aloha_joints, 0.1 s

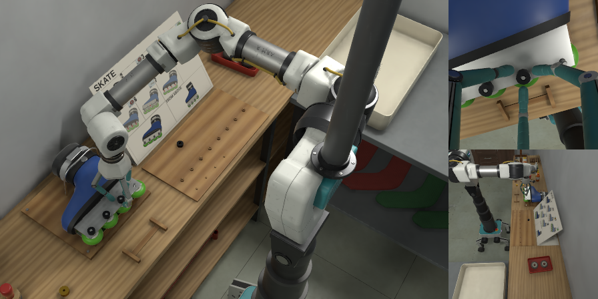R joints 93 7 -118 78 -81 63 29, 498 88 94, 0 0 -100, -78 -63 0, 30, tips 0 -22 199, 18 11 199, -19 11 199. Torso joints 445. Base. Camera -178 689 1487, 30 -52 -80, -84 -55 4
[1.630, 0.125, -2.061, 1.368, -1.415, 1.107, 0.515, 0.17, 0.000, -0.022, 0.199, 0.018, 0.011, 0.199, -0.019, 0.011, 0.199, 0.445, 0.000, 0.000, 0.000]

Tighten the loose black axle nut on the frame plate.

[1.629, 0.122, -2.064, 1.366, -1.413, 1.105, 0.574, 0.13, 0.000, -0.018, 0.199, 0.014, 0.008, 0.199, -0.015, 0.009, 0.199, 0.445, 0.000, 0.000, 0.000]
